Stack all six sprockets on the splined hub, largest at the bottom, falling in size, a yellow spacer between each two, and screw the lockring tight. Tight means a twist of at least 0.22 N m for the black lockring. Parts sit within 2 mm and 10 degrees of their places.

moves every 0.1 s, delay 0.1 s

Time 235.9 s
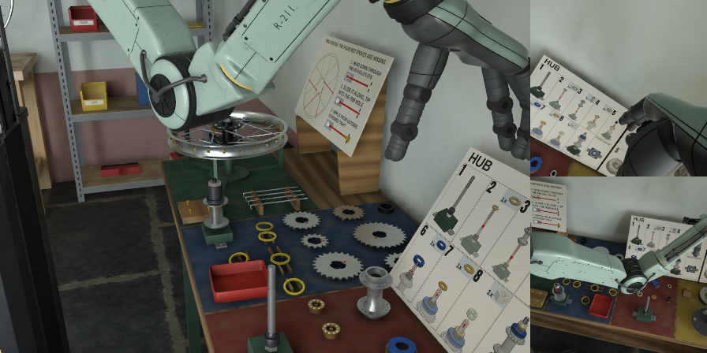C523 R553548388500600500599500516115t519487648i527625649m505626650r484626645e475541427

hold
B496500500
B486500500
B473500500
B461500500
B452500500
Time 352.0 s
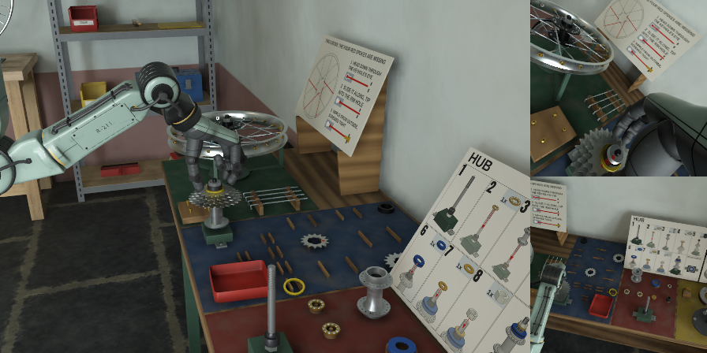C523 R472611515500600501579500561056t519519649i531594650m508594650r487549580e373587476

R500495500
R500493500
R506492498
R517493494500499500500
R530493490500498500500
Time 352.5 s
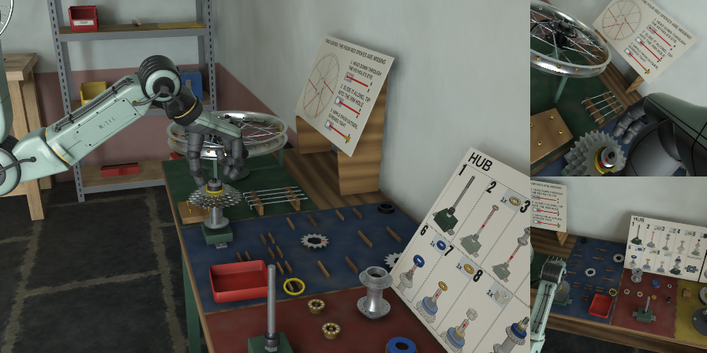C523 R474608515500600501579500561056t519519649i531594650m508594650r487549580e376587477

R540493487500497500500
R547492485500497500500
R550491483500497499500
R550490483499497499500
R550490483499497499500
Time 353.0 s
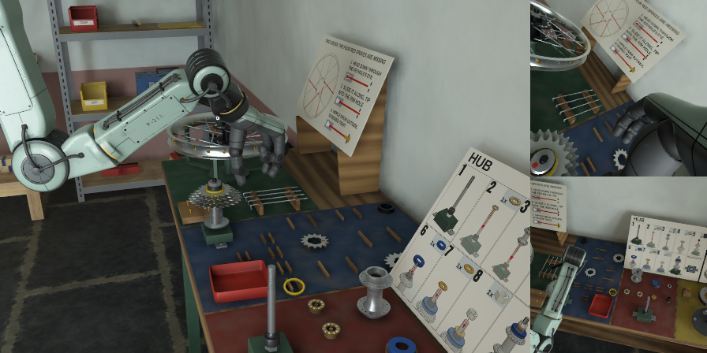C523 R498604507500600501575500566056t519519649i531594650m508594650r487549580e399586479

R551490483500497499500
R551490483500497499500
R551491483500498499500
R551491483500498499500
R551491483500497499500
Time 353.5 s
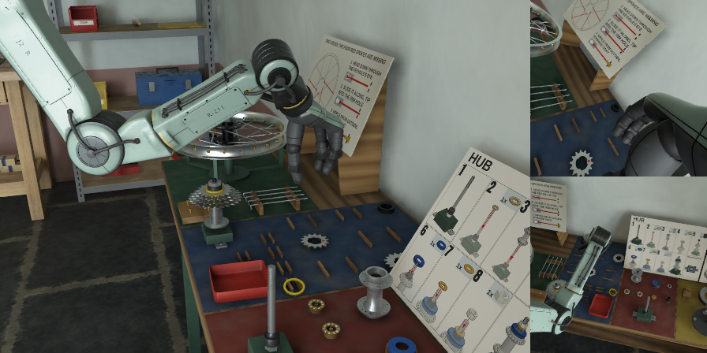C523 R526599497500600501572500570056t519519649i531594650m508594650r487549580e426577476

R551492483500497499500
R549493484500497499500
R545494485500498498500
R541495487500498498500
R536496489
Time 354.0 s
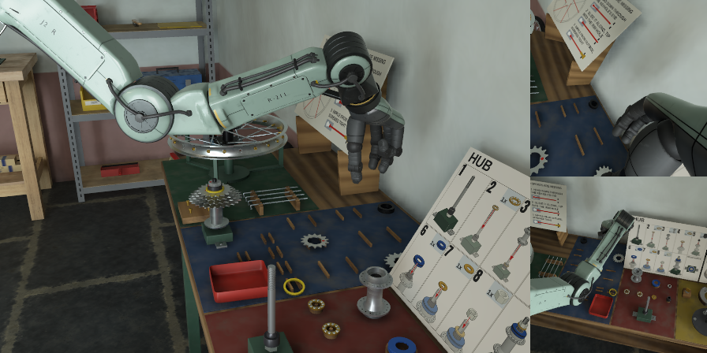C523 R552595488500600501567500574057t519519649i531594650m508594650r487549580e451559471

R533497489500499499500
R529500491500498499500
R525503493
R517504495
R508503498
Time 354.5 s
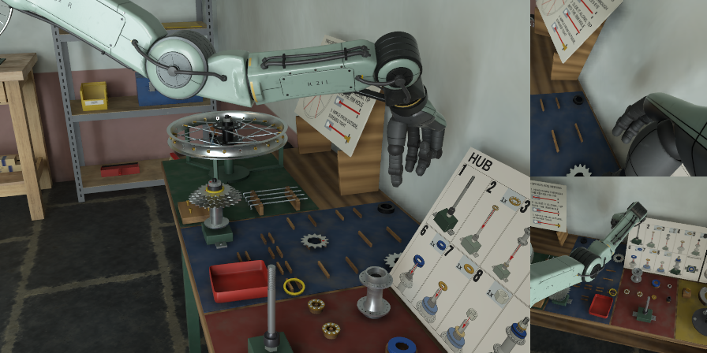C523 R568595483500600501565499576057t519519649i531594650m508594650r487549580e466540467

hold
hold
hold
hold
hold
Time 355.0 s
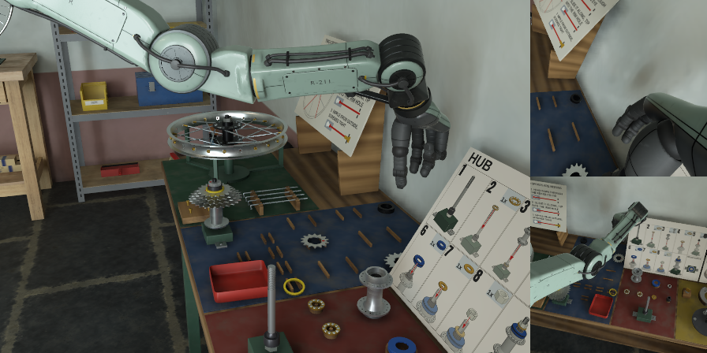C523 R569595482501600501565499576057t519519649i531594650m508594650r487549580e468537467

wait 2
R499502500
R500506500e499507500
R500512500e500513500
R500518500e500518500
R500523500e500520500
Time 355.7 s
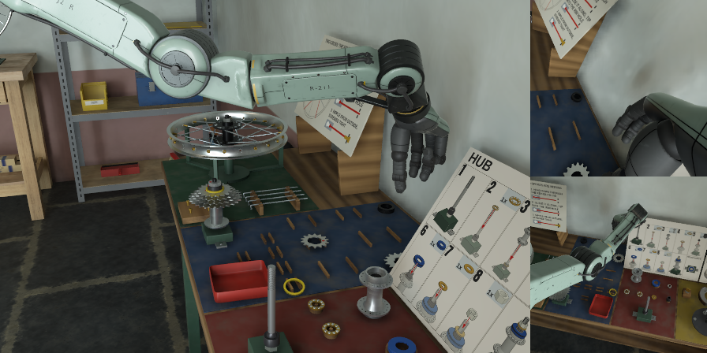C523 R569598482501600501565499576057t519519649i531594650m508594650r487549580e468541467

R500527500e500521500
R500523500e500521500
R500520500e500521500
R500519500e500521500
R500521500e500521500
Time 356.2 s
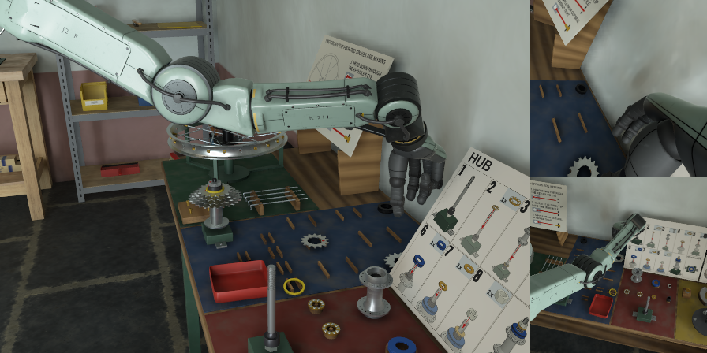C523 R569611482501600501565499576057t519519649i531594650m508594650r487549580e468552467

R500521500e500521500
R500521500e500521500
R500521500e500521500
R500520500e500521500
R500519500e500521500
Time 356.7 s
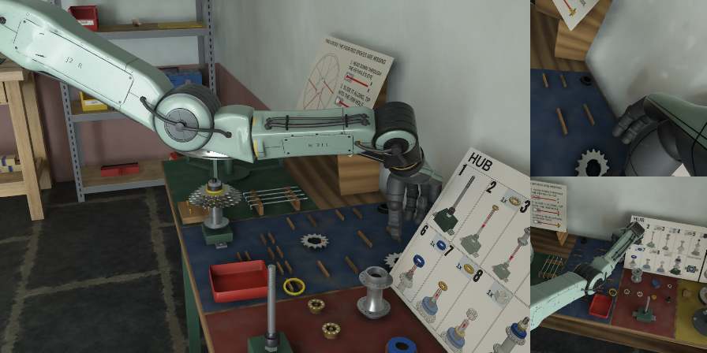C523 R569623482501600501565499576057t519519649i531594650m508594650r487549580e468563467

R500518500e500521500
R500515500e500522500
R500509500e499514500
hold
hold
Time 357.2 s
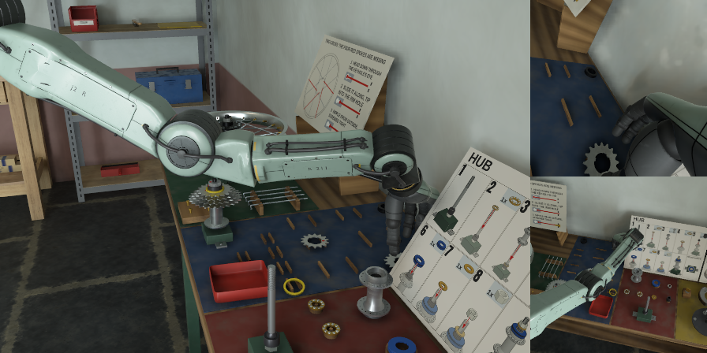C523 R569632482501600501565499576057t519519649i531594650m508594650r487549580e468574467

hold
hold
R500506500500499500500
R500511500
R500512500
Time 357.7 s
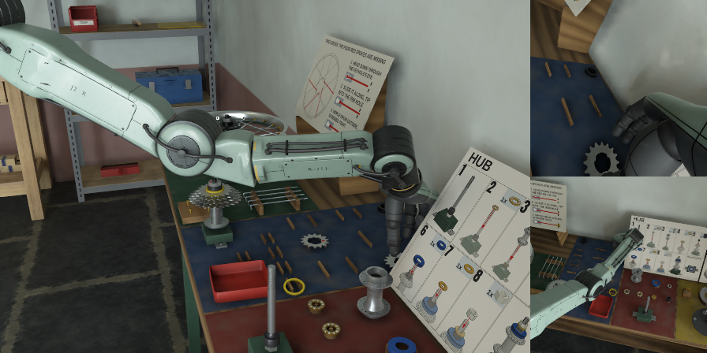C523 R569632482501600501565499576057t519519649i531594650m508594650r487549580e468573467

R500512501499500499500
R500511501
R499511500
R500508500
R500506500
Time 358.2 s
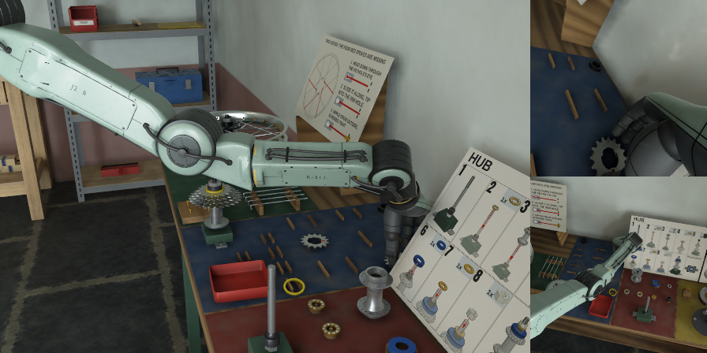C523 R569639483501600500565499576057t519519649i531594650m508594650r487549580e468573467

R500505500
R500505500
R500504500
Rt501500500
hold
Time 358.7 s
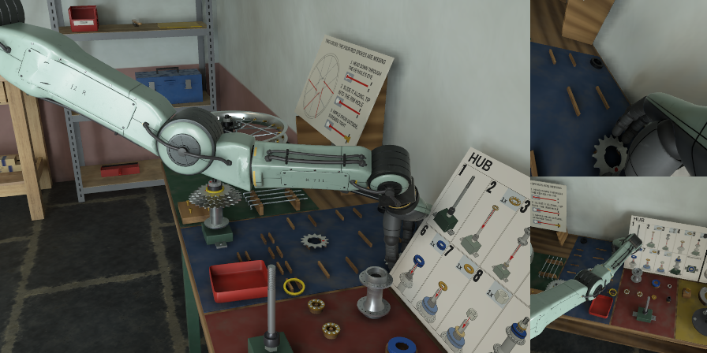C523 R570641483502600500565499576057t519518649i531594650m508594650r487549580e468573467

hold
Rt500503500i500499500m500498500
R499502500t500505500i500495500m500495500
hold
Rt500505500i500495500m500501500
Ri500496500
Rt500505500i500495500
R500502500t500505500
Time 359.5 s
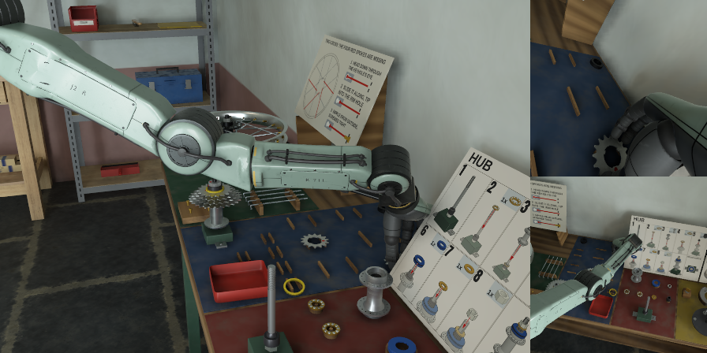C523 R570640482502600500565499576052t519520649i531589650m508593650r487549580e468573467

Rt500506500i499495500
Ri499500500
R499502500t500505500
Rt500505500
Rt501505500
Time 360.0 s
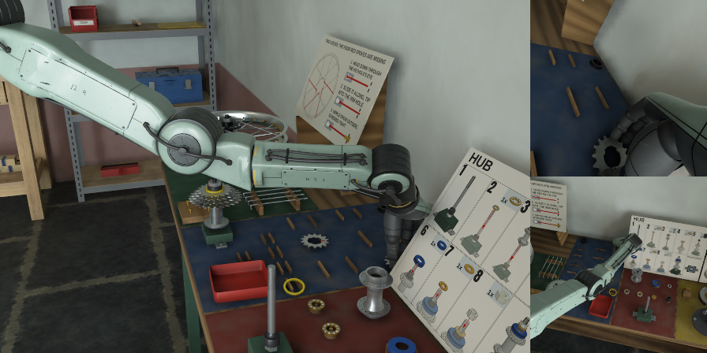C523 R570640483502600500565499576048t519524649i531588650m508594650r487549580e468573467

R500501500t501503499i500498500m500499500
Rt501507498i500496499m500497499r500500498
Rt501510498i500493499m500495499r500500496
Rt501512498i499493499m500495499
R500500500r500500496
Rr500500497
R500499500r500500497
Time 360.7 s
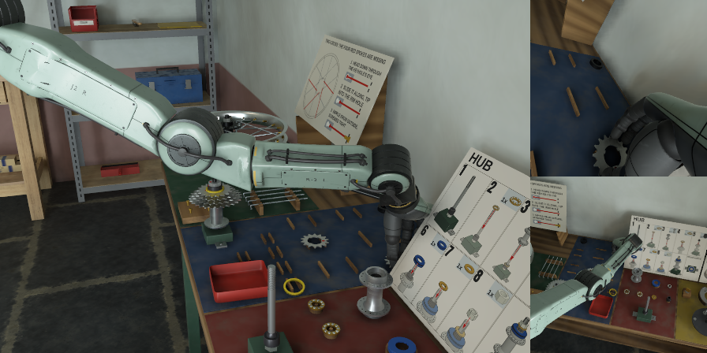C523 R570640483502600500565499576046t519525649i531589650m508593650r487549575e468573467

Rr500501497
R500498500
R500496500r500501497
R500493500
R499490500r500501497
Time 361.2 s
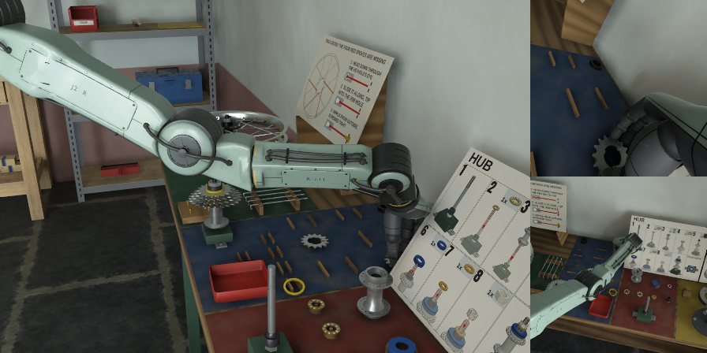C523 R570639483502600500565499576046t519525649i531589650m508593650r487550571e468573467

R499487500
R500486500
R501490500
hold
hold
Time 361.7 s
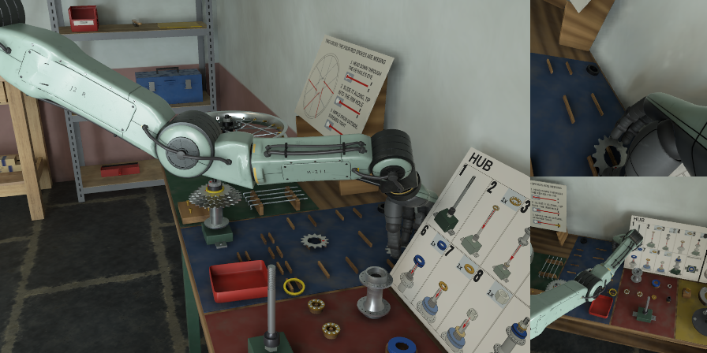C523 R569633482502600500565499576046t519525649i531589650m508593650r487551568e468574467

hold
hold
hold
R499499500
hold
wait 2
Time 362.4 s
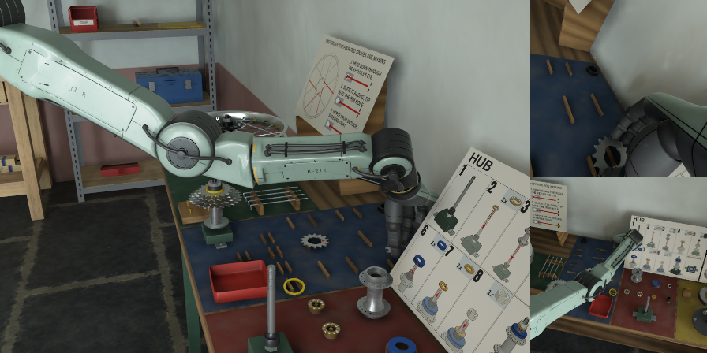C523 R569633483502600500565499576046t519525649i531589650m508593650r487551568e467574467

R500498500
R500493500e500492500
R500485500e500484500
R500479500e500479500
R499475500e500479500
R500473500e500478500
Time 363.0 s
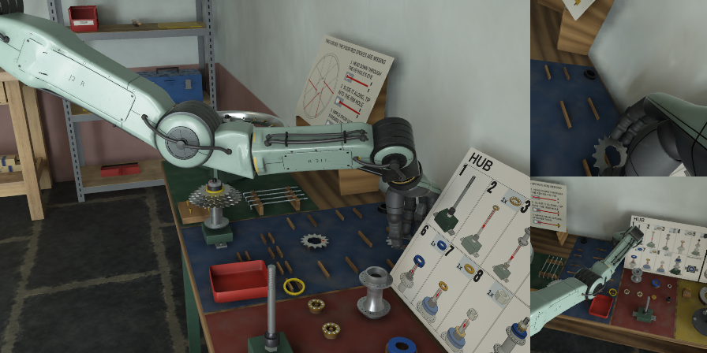C523 R569627482502600500565499576046t519525649i531589650m508593650r487551568e468569467

R500476500e500478500
R500477500e500478500
R500478500e500478500
R500478500e500479500
R500480500e500479500
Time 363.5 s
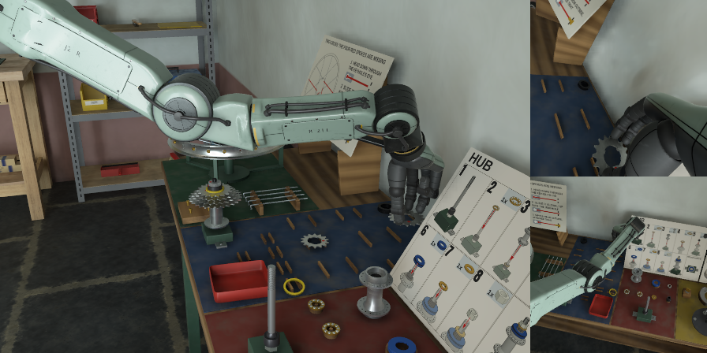C523 R569614482501600500565499576046t519525649i531589650m508593650r487551568e467557467

R500480500e500479500
R500481500e500479500
R500485500e500479500
R500493500e500487500
hold
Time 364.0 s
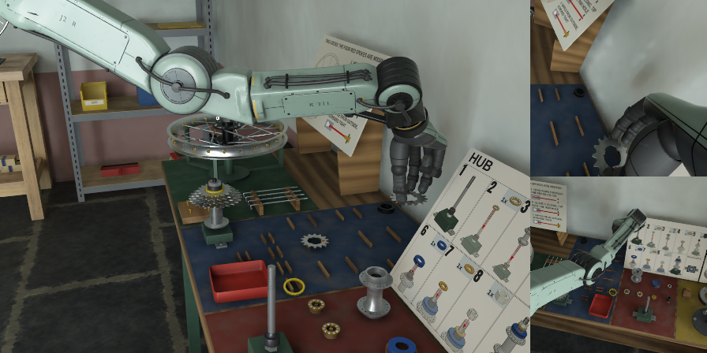C523 R570603482502600500565499576046t519525649i531589650m508593650r487551568e468545467

hold
hold
hold
R492498503500503500500
R484498506500506500500
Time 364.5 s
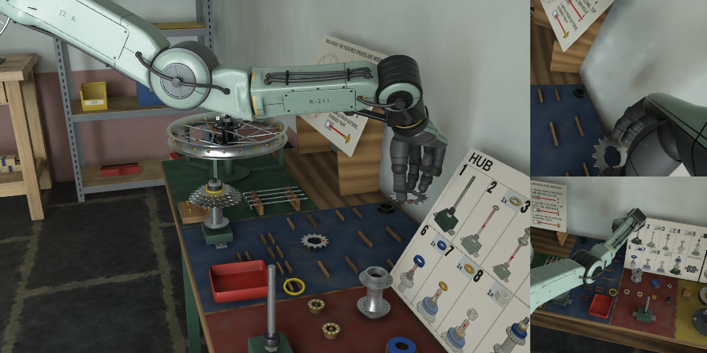C523 R569603482501600500565499576046t519525649i531589650m508593650r487551568e468544467

R478499508500508500500
R476498508501509500500
R474499508501510501500
R471499509500511501500
R469499511500511501500
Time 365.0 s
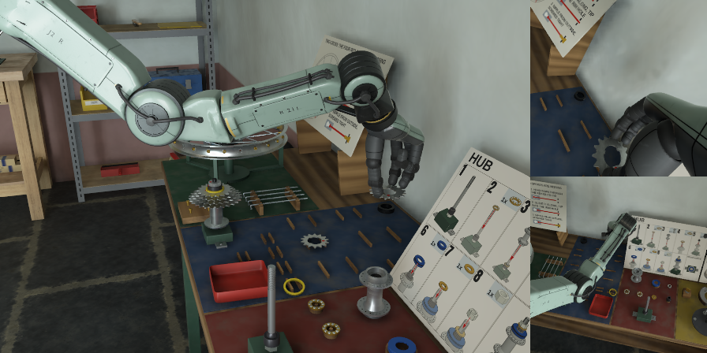C523 R558602486502600501576498565046t519525649i531589650m508593650r487551568e454563471

R466499512500512501500
R462499513500514501500
R458499515500516501500
R455498516500517501500
R453498516500518501500
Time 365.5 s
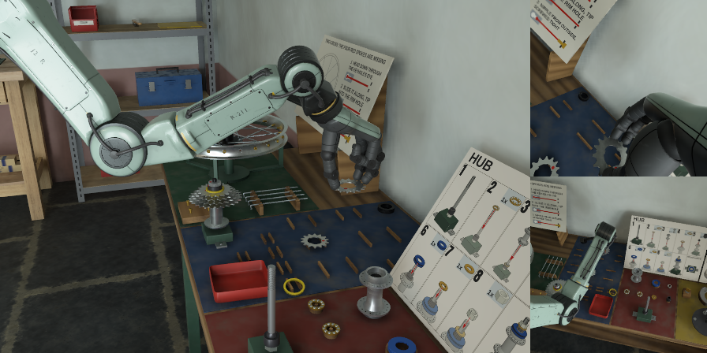C523 R539601493502600500590498544046t519525649i531589650m508593650r487551568e434579477

R453499516500518501500
R453499516500518501500
R453500516500518502500
R453500516500518502500
R453500516500518501500
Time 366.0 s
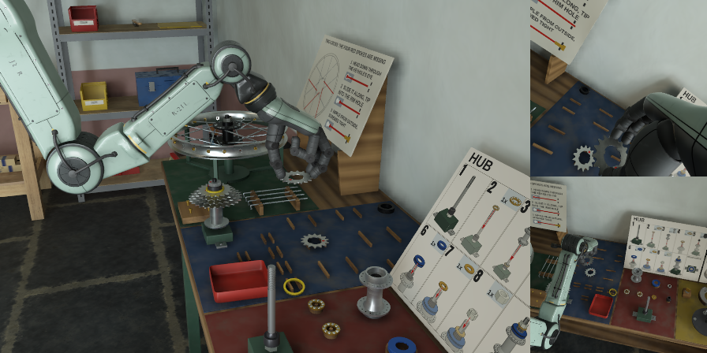C523 R513600502502600500599498511046t519525649i531589650m508593650r487551568e410589482

R453500516500518501500
R453501516500517501500
R454502516500517501500
R456503515500517501500
R460504514500515502500
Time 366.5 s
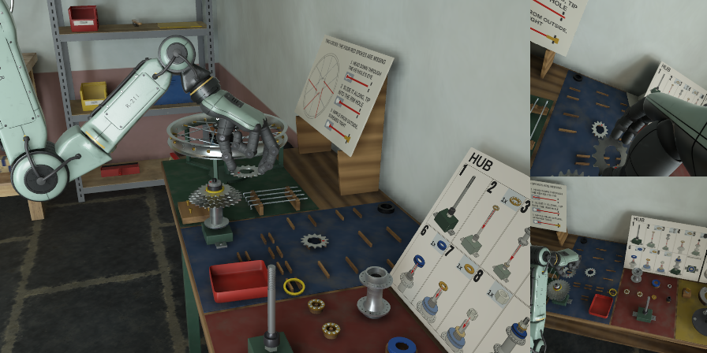C523 R488600510503600500597497477046t519525649i531589650m508593650r487551568e391593483

R468507511500512502500
R477510509500509501500
R487513505500505501500
R496513502
R500509500
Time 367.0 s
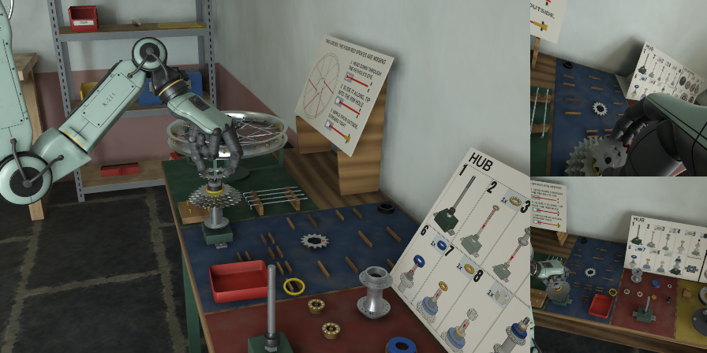C523 R472604516503600500591498458046t519525649i531589650m508593650r487551568e384593480

hold
hold
hold
R500500500501500501500
R500501499
R500503499501500500500
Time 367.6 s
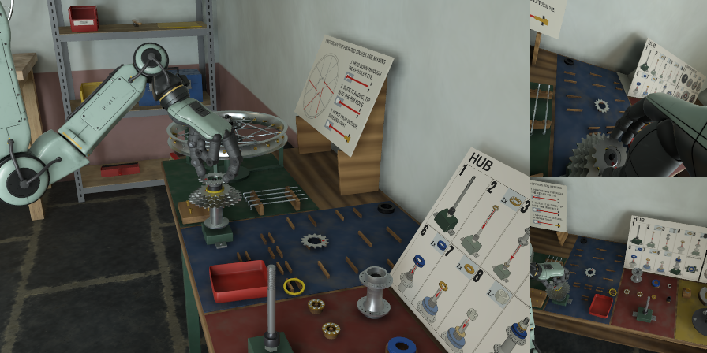C523 R472607516501600501591499458046t519525649i531589650m508593650r487551568e383593480

R499504499
R499504499
R500505500
R501505500
R500505500
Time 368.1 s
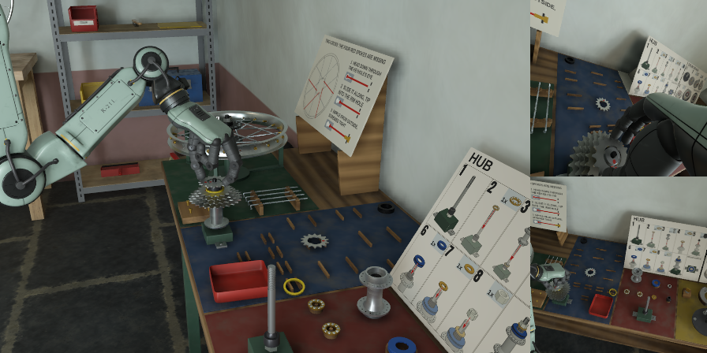C523 R472609516501600502591500458046t519525649i531589650m508593650r487551568e382593478

R500505500
R499504500
R500502500
R500501500
hold
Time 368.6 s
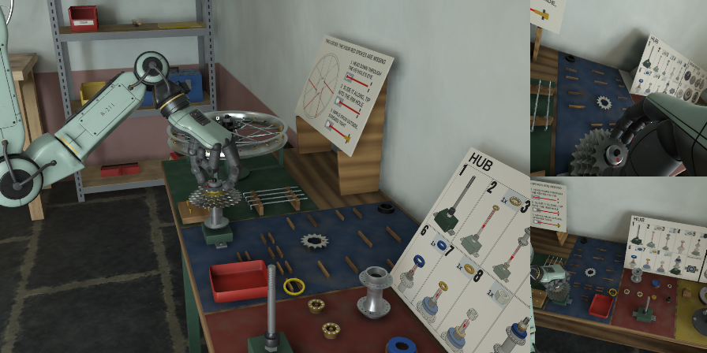C523 R472611516501600502591500458046t519526649i531589650m508593650r487551568e381593478

hold
R500500500
R500501500
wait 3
R500500500t502510498i499495499m500496499
Rt501500500i500501500m500501500r500499505
Rt501490500i500509500m500506500r500497508
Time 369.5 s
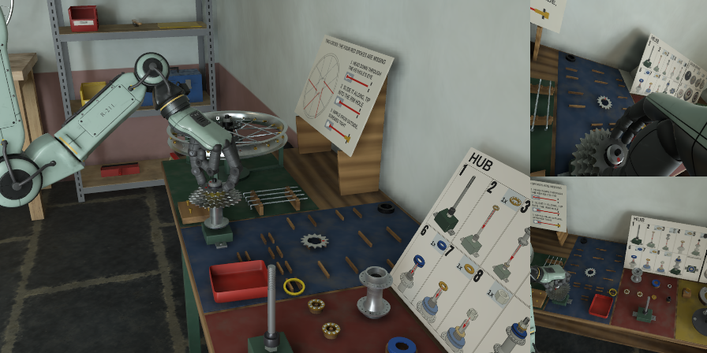C523 R472612516501600502591500458046t519526649i531589650m508593650r487551568e380593478

Rt501486500i500511500m500507500r500497509
Rt500487500m500506500r500499507
hold
Rt500498500
hold
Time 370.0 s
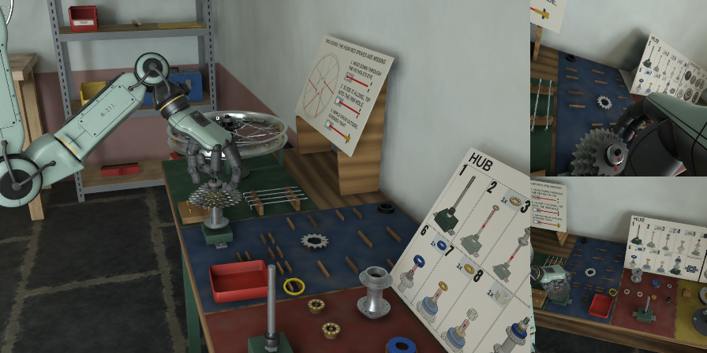C523 R472612516501600502591500458069t519512649i531600650m508600650r487548579e380593478

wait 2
R500499500
R500498500
R500496500
R500492500
R500492500
hold
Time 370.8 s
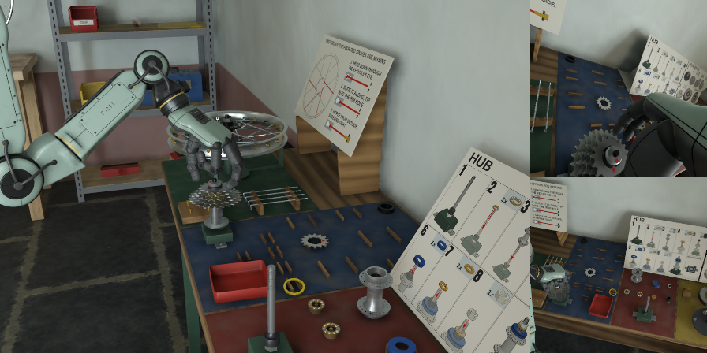C523 R472610516501600502591499458069t520512649i531600650m508600650r487548579e381593478

hold
hold
R503489496500501500500t500504500i500497500m500497500
R508479489501504501500t500508500i500494500m500493500
R518483477502510502500t500510500i500490500m500490500
